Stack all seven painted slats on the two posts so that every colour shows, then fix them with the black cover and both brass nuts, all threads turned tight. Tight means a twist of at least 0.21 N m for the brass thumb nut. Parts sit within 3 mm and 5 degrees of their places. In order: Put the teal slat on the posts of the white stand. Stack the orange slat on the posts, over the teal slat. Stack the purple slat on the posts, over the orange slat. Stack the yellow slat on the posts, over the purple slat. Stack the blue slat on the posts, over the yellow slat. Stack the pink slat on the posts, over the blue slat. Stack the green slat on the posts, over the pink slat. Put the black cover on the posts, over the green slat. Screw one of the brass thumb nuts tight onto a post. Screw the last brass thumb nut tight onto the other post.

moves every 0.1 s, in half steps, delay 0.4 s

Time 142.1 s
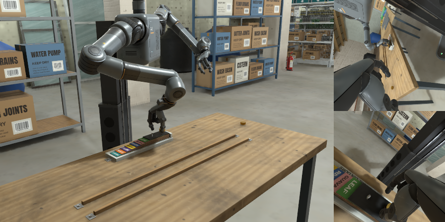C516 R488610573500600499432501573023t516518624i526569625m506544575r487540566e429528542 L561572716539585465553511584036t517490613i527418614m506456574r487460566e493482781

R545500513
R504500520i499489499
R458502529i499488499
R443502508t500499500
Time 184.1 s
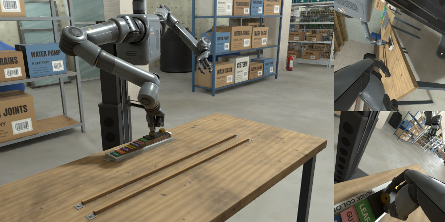C516 R485611563500600500531500595007t512531622i525563624m506545563r486542556e410511548 L561572716539585465553511584036t517490613i527418614m506456574r487460566e493482781

R494500502500524502500e463528537
R492500503500528500500e458528545
R492500503500530500500t515529488e462528547
R494500504500530500500e464528549
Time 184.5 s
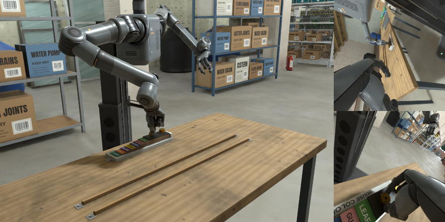C516 R485611562500600500533500594006t513532622i525563624m506545563r486542556e409511549 L561572716539585465553511584036t517490613i527418614m506456574r487460566e493482781

R494500504500528500500t516530487e468528550
R496500504500518502500
hold
hold
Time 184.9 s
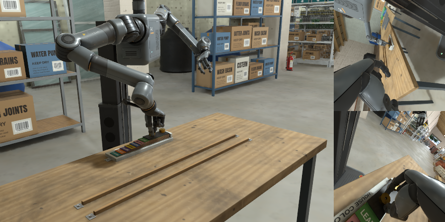C516 R485610562500600500551500586007t512531622i525563624m506545563r486542556e402518557 L561572716539585465553510584036t517490613i527418614m506456574r487460566e493482781

R485500511t505530487i498473487
Rt504529489
Rt504518494i498482493m500500503r500500502
Rt504496501i500500499m500498507r500498506 L496498502
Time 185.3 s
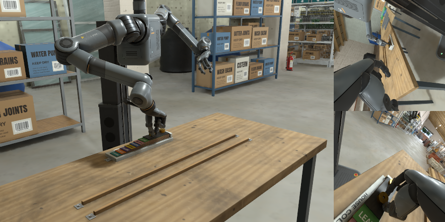C516 R486611561500600499560500580004t516532622i525560623m506545563r486542556e398522563 L561572716539585465553511584036t517490613i527418614m506456574r487460566e493482781

Rt505483503i501512502m500500508r500497507
Rt506481503i501513502m500500506r500498507
Rt508482503i501512502m500500506r500500505
R496498504t506490501i500505500
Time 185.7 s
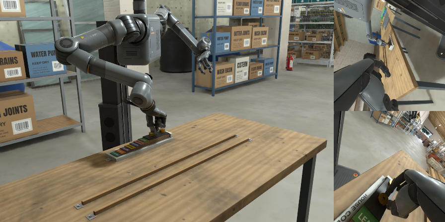C516 R486610562500600499560500580000t511540620i525558623m506545565r487542557e398522563 L561572716539585465553511584036t517490613i527418614m506456574r487460566e493482781

Rt501498501i500501500
R504502500t499503500i500498500
L500500500
R500500500i500499500
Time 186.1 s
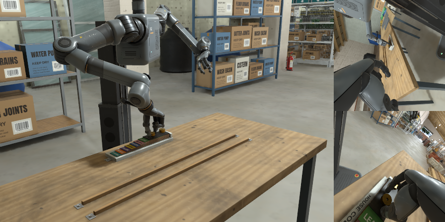C516 R484610562500600500560500580022t517520624i526572625m506544574r487540566e398521564 L560572716540585465553510584036t517490613i527418614m506456574r487460566e493482781

hold
R498500500
hold
L502500498
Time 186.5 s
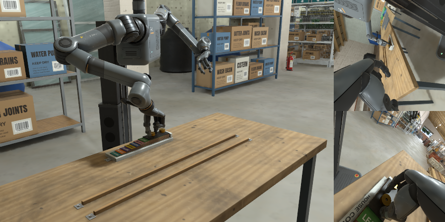C516 R485611563499600500560500580020t517521624i526571625m506543575r487540566e398521563 L561572716539585465553511584036t517490613i527418614m506456574r487460566e493482781

hold
hold
R496500498t500501500e495512512
R494500496500496500500e495522518
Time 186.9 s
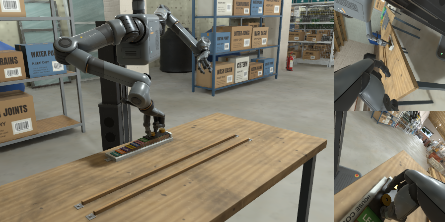C516 R484611563500600500560500580020t517521624i526571625m506543575r487540566e398521563 L560572716539585465553511584036t517490613i527418614m506456574r487460566e493482781

R496498496500472500500e512522495
R500498500500446500500
R502500500502436500500
R502502498502434500500
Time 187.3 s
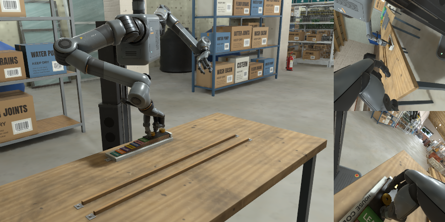C516 R484611562500600500560500580019t517522624i526571625m506543575r487540566e397522564 L560572716539585465553510584036t517490613i527418614m506456574r487460566e493482781

R500500500500432500500
R498498502500434500500 L500500502
R500498502500434502500
R500500502500434502500
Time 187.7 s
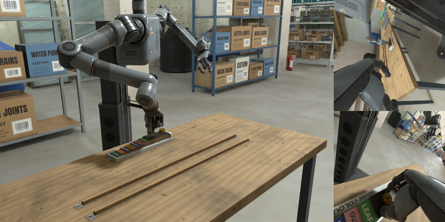C516 R484611562500600500524500597019t517522624i526571625m506543575r487540566e403525559 L560572716540585465553510584036t517490613i527418614m506456574r487460566e493482781

R500500500500434500500
R498498500502440500500
R498498500500464502500
hold
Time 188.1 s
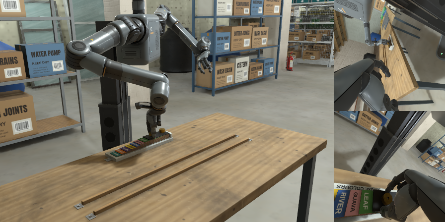C516 R484611563500600500473501596019t517522624i526571625m506543575r487540566e414524549 L560572716540585465553510584036t517490613i527418614m506456574r487460566e493482781

R500500502500500500500
hold
Rt500503500i500497500
R502500502500500500500t500509500i499491500
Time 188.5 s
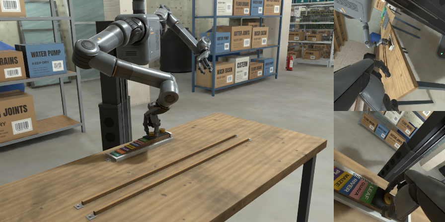C516 R484610563500600500441500581019t517522624i526571625m506543575r487540566e423523543 L561572716539585465553510584036t517490613i527418614m506456574r487460566e493482781

R504500506t500504500i500495500
Rt500508498i499491497m500500498r500500499
Rt502517494i499482493m500500497r500500497
R502500500t502521493i498479492m500500497
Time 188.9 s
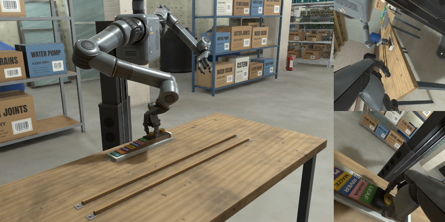C516 R484611563500600500441500581017t517523624i526570625m506543575r487540566e423523543 L561572716539585465553510584036t517490613i527418614m506456574r487460566e493482781

Rt502517495i499483494m500500497r500500497
Rt501519494i498480493m500500497r500500497
Rt502522492i498477491m500500497
Rt503526490i498474489m500500497r500500497
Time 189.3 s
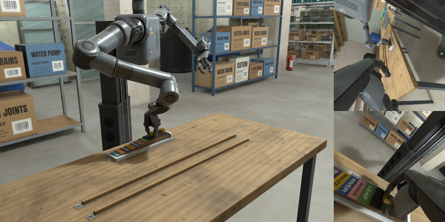C516 R484611564500600500441500581010t517528623i525566624m506544573r487540564e423524543 L560572716539585465553510584036t517490613i527418614m506456574r487460566e493482781

Rt503528489i497472487m500500497
R502500502500502500500m500500497r500501497
R502500502500512500500m500500497
R500498500500524500500m500500497r500501498
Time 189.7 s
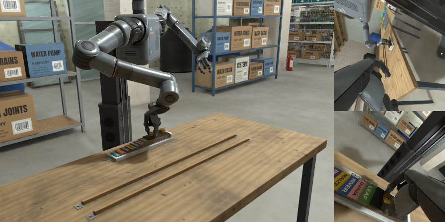C516 R484611563500600500441500581009t517529623i525565624m506544569r487540561e423524543 L560572716540585465553510584036t517490613i527418614m506456574r487460566e493482781

R500498500500530500500
R502500502500532500500
R502500502500532498500t507527489m500501499r500501499
R502498502500532498500
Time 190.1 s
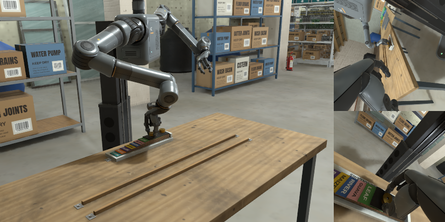C516 R484611563500600500447500585008t516530623i525565624m506544565r487541558e422524543 L561572716540585465553510584036t517490613i527418614m506456574r487460566e493482781

R504498502500532500500
R504498502500534500500
R504498502500534500500t511527489
R504498502500534500500
